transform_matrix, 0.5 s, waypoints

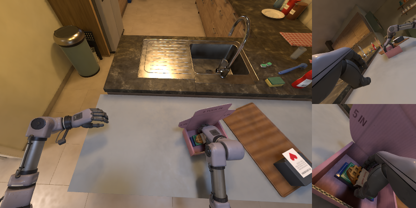R 446 -274 886, 6 -8 -100, 97 23 4, 68, tips 15 5 124, 24 88 126, 5 89 126, -15 89 121, -37 89 109. L 490 272 993, 16 -61 -77, -32 71 -63, 26, tips 15 -26 125, 22 -67 125, 5 -67 126, -13 -68 122, -32 -68 109. Base. Head 0 58. Camera 229 0 1597, 53 0 -85, 0 -100 0
right matrix: -0.230 0.972 0.056 0.446 0.969 0.234 -0.079 -0.274 -0.089 0.036 -0.995 0.886; gripper: 0.068; thumb: 0.015 0.005 0.124; index: 0.024 0.088 0.126; middle: 0.005 0.089 0.126; ring: -0.015 0.089 0.121; little: -0.037 0.089 0.109
left matrix: -0.934 -0.317 0.164 0.490 -0.348 0.711 -0.611 0.272 0.078 -0.628 -0.774 0.993; gripper: 0.026; thumb: 0.015 -0.026 0.125; index: 0.022 -0.067 0.125; middle: 0.005 -0.067 0.126; ring: -0.013 -0.068 0.122; little: -0.032 -0.068 0.109
base: 0.000 0.000 0.000
head: 0.000 1.013

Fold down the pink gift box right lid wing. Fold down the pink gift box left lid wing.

right matrix: -0.226 0.974 0.010 0.429 0.954 0.219 0.205 -0.293 0.198 0.056 -0.979 0.974; middle: 0.005 0.088 0.126; little: -0.036 0.088 0.110
left matrix: -0.783 -0.620 -0.051 0.502 -0.355 0.512 -0.782 0.270 0.511 -0.594 -0.621 0.998; gripper: 0.027; index: 0.023 -0.068 0.126; middle: 0.005 -0.068 0.125; little: -0.033 -0.068 0.109
